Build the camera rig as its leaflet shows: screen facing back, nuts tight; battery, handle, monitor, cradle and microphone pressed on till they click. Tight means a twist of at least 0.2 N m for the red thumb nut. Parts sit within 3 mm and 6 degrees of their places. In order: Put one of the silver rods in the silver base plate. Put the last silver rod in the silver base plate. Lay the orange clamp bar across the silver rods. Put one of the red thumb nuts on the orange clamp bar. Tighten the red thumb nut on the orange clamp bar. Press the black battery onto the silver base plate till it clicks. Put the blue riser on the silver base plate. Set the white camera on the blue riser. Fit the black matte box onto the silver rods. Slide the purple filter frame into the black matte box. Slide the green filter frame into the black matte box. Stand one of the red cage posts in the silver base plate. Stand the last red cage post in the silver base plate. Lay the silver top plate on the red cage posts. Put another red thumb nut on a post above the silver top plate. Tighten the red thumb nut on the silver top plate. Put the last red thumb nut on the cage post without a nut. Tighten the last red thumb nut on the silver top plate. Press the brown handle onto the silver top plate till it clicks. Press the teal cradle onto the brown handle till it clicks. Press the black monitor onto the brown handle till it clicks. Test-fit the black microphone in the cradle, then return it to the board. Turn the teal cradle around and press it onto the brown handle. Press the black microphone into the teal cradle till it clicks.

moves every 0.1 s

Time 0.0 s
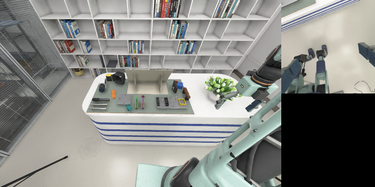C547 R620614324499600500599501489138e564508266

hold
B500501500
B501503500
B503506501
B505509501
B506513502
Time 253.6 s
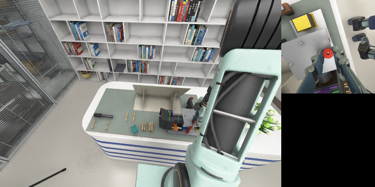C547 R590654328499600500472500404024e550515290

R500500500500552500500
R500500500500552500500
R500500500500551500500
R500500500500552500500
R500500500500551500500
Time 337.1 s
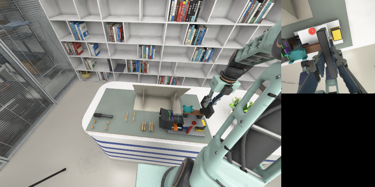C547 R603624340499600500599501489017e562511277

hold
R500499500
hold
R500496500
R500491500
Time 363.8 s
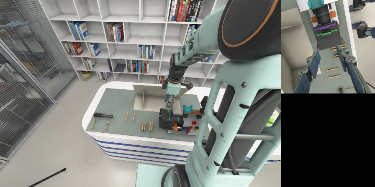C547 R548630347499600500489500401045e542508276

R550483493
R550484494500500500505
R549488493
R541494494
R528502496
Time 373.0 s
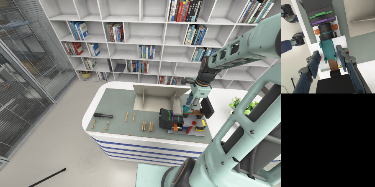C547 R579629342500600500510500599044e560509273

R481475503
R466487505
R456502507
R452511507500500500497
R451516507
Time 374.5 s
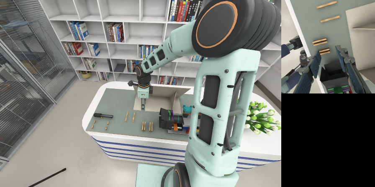C546 R507644353501600499511501599041e541518296

R452518507500500501497
R453518507
R451518507
R450518507501500500500
R452518507
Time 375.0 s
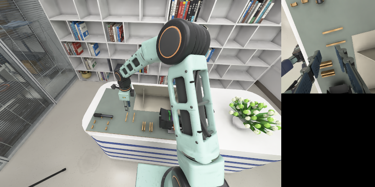C547 R480654357501600499511501599038e527529309

R453518506
R452518506
R453518507
R452519507
R453520507
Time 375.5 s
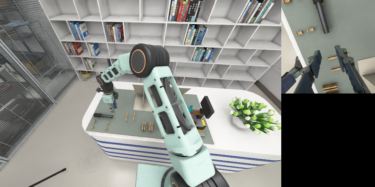C547 R454665361501600499511501599038e509544316

R455521507501500501497
R458524506
R466523505
R478520503
R489514502
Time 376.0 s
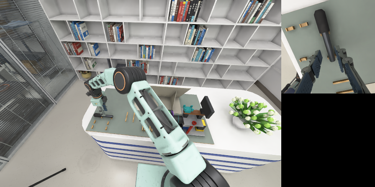C547 R434676363501600499510501599035e494563318

R497507501
hold
hold
hold
R499506501
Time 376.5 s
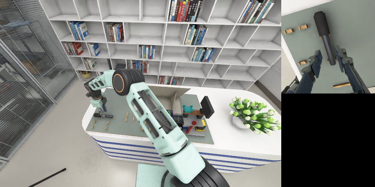C547 R433678364500600500510500599035e493564319

R499513501
R500517500
R500518500
R500517500
R500514501
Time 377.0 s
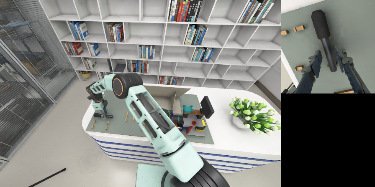C547 R433687364500600499510501599035e492570320

R500507501
R500502500
hold
R500500500500500500473
hold
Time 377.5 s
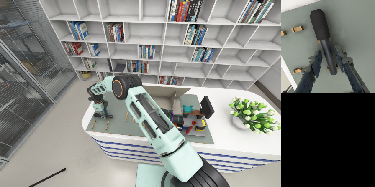C547 R433689364500600500510500599033e491571320

hold
hold
hold
hold
hold
hold
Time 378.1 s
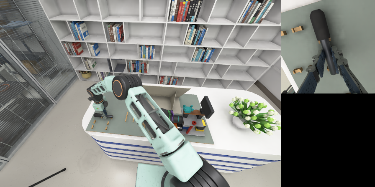C547 R433689364500600500510500599020e491571320

R500491500
R501481500
R506468499
R513460498
R523459497e525462497
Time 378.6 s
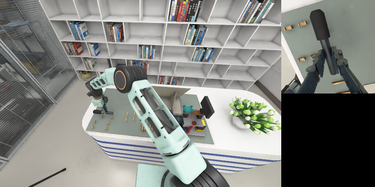C546 R437674363500600500510500599020e496561318

R533464495
R540470494
R543474494
R545478494
R547479494
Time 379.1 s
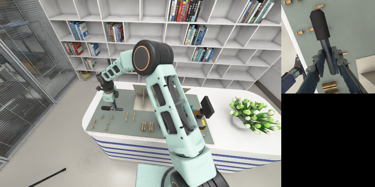C547 R460659360500600500511500599020e513540314

R548481493
R547482493
R549483493
R549482493
R549482493
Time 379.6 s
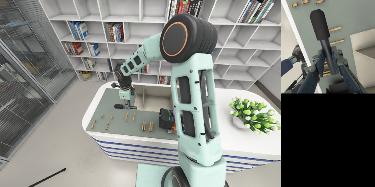C547 R486649356500600500511500599020e530525306

R547482494
R548482494
R548483493
R548483493
R548482493
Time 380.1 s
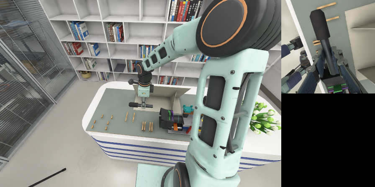C546 R512639352499600500511500599020e543515293

R547483494
R548483493
R548483493
R548482493
R548482494
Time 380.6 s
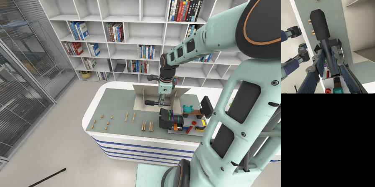C547 R539630348499600500511500599020e550509279

R548483493
R548484493
R548484493
R548485493
R548487494
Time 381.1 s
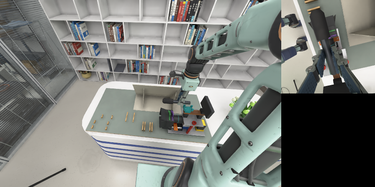C546 R565621344499600500511500599020e553507270

R545495494
R538504495
R523512497
R508515499
R500510500
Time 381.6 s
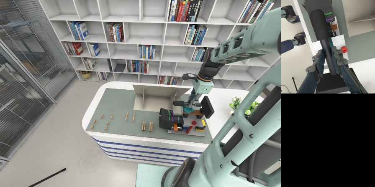C547 R578625342499600500511500599020e558508271

hold
hold
hold
R500501500
R500504499
R500505499
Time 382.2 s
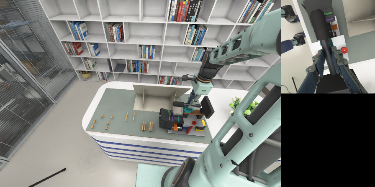C547 R578627342500600500511500599020e558508272

R500505500
R500505500
R500506500
R500506500
R500506500
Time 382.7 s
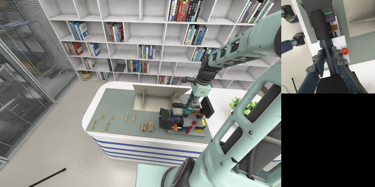C547 R578630342500600500511500599020e559509273

R500505500
R500505500
R500505500
R499505500
R499505500
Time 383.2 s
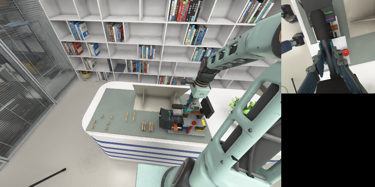C546 R578632343500600500511500599020e560510275

R500506500
hold
hold
R500502500
R500499500
R500498500
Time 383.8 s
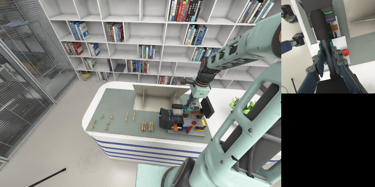C547 R578632342500600500511500599020e560510275

hold
hold
R500498500500500500515
R500498500500500500510
hold
hold
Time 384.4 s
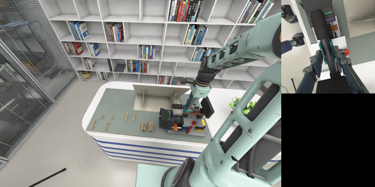C546 R578632342500600500511500599030e560510275

R500496500
R500487500
R498477496
R495468488
R493463481
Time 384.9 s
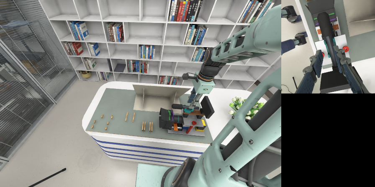C547 R577620339500600500511500599030e555507268

R491462476
R491467478
R494477483
R497487490
hold
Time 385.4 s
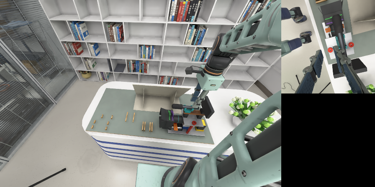C546 R573607330500600501511499599030e544504255

hold
hold
hold
hold
hold
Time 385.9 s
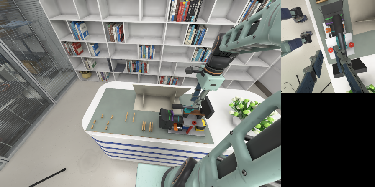C547 R573607331499600500511500599030e544504255

hold
hold
hold
hold
hold
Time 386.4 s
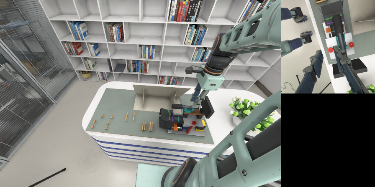C547 R573607331499600500511500599030e544504255

done
